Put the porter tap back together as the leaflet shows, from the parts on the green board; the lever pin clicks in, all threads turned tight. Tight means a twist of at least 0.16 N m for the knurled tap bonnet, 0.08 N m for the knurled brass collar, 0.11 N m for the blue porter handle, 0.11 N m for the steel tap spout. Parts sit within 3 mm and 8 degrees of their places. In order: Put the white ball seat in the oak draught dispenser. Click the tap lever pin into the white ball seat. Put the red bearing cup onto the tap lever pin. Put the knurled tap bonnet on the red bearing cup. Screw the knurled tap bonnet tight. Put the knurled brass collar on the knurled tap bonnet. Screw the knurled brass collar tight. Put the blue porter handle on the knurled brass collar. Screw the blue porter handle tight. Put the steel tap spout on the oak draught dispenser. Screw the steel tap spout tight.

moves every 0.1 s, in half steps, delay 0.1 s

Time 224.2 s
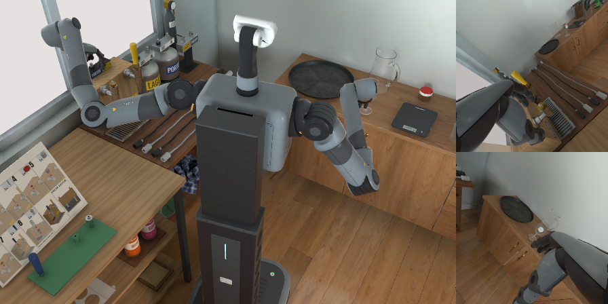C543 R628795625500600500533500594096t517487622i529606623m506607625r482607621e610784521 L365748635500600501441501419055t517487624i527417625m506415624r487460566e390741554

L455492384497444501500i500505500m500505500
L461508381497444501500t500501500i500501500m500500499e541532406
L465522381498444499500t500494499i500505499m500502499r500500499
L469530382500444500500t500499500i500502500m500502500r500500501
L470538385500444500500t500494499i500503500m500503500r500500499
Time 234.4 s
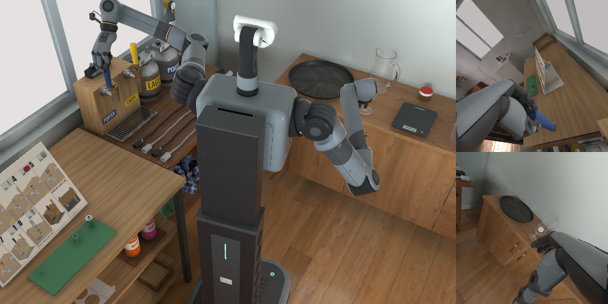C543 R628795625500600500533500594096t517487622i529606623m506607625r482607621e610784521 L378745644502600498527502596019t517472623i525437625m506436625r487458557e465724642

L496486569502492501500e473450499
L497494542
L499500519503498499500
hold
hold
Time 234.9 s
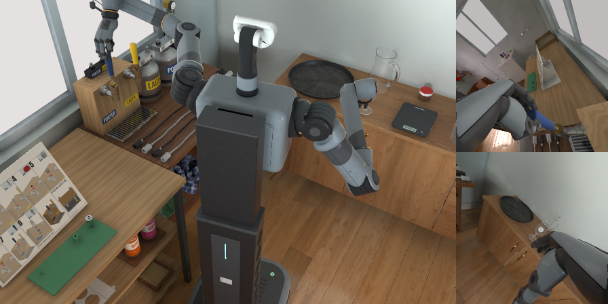C543 R627795625500600500533500594096t517487622i529606623m506607625r482607621e610785521 L377743655502600499523501597019t517472623i525437625m506436625r487458557e460717641

hold
hold
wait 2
L496502499
L494506498
L497510497
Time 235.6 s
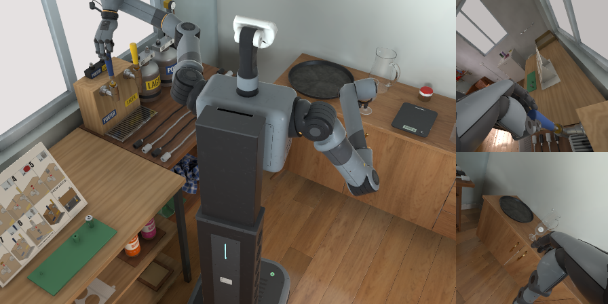C543 R628795625500600500533500594096t517487622i529606623m506607625r482607621e610785521 L377744655502600499523501597019t517472623i525437625m506436625r487458557e460717641

L499510497
hold
L500500500
hold
hold
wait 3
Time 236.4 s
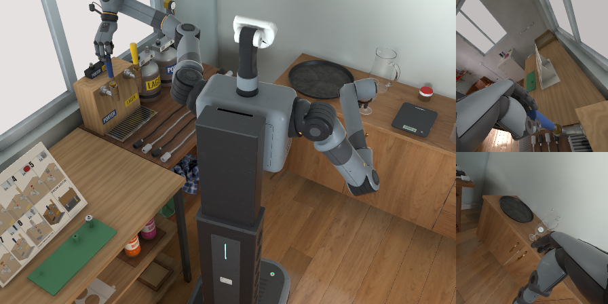C543 R628795625501600500533500594096t517487622i529606623m506607625r482607621e610785521 L377745654502600499523501597019t517472623i525437625m506436625r487458557e460718641

L501504498
L501508496
L501510498
L500510500
L502510501
L502510501
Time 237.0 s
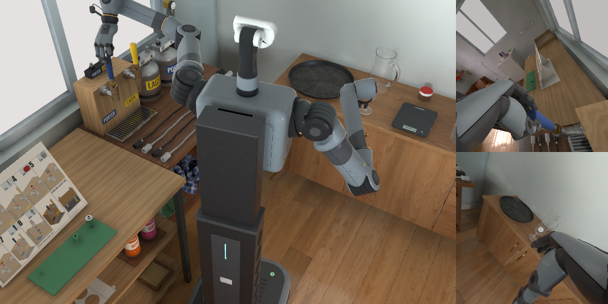C543 R628795625500600500533500594096t517487622i529606623m506607625r482607621e610785521 L377747654502600499523501597019t517472623i525437625m506436625r487458557e460720642

hold
hold
hold
hold
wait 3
L499502502500528500500t503477492m500513494
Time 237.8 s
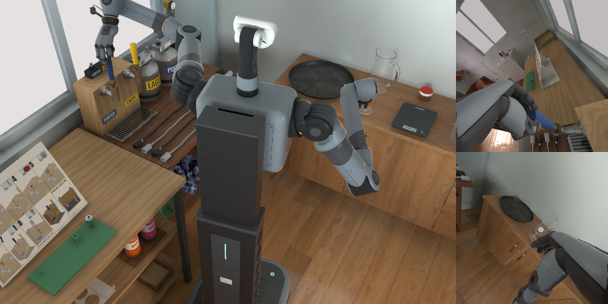C543 R628795625500600500533500594096t517487622i529606623m506607625r482607621e610785521 L377748654502600499523500597019t517472623i525437625m506436625r487458557e461720642

L499502504500560500500t503478493i499512496e559510502
L500504504500584500500t503479494i499511496m500512495
L500504504500598500500e584504492
L500504504500604500500t502480494m500511495
L500504504499604502500i499510497e572474484
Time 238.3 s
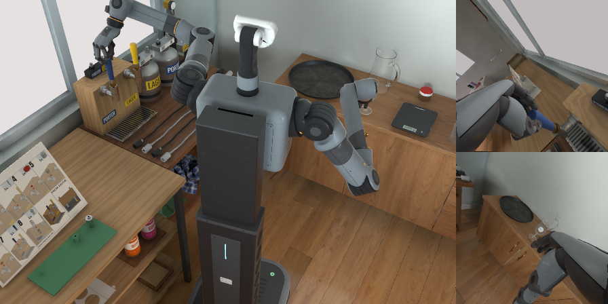C543 R628795625500600500533500594096t517487622i529606623m506607625r482607621e610784521 L377748655501600499573500569019t517472624i525437624m506436625r487458557e475722641

L499504502499604502500
L501504503500604500500
L501504503500602500500
L501504503501598503500t502480494m500510496e489388477
L502504501502594501500
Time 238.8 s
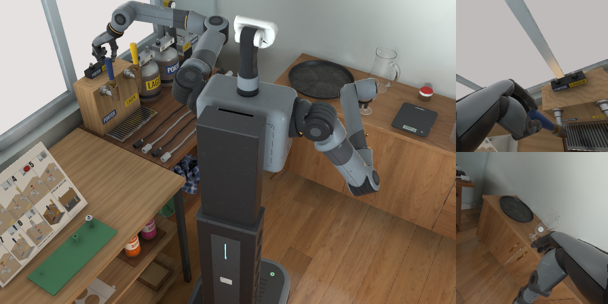C543 R628795625500600500533500594096t517487622i529606623m506607625r482607621e610784521 L377748656500600498598500478019t517472624i525437625m506436625r487458557e487706637

L502504501500594500500
L502504501500598500500
L502504501502602501500e405422467
L502504501502604501500
L501502498501606498500e395466472
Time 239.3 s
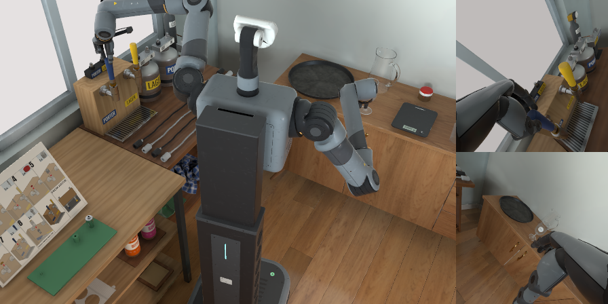C543 R628795624500600500533500594096t517487622i529606623m506607625r482607621e610784521 L378748656498600500542501409019t517472623i525437625m506436625r487458557e469679629

L501502498501606498500
L501504496501604498500
L501504496500604500500e416516486
L501502496500604500500
L500502496499596497500
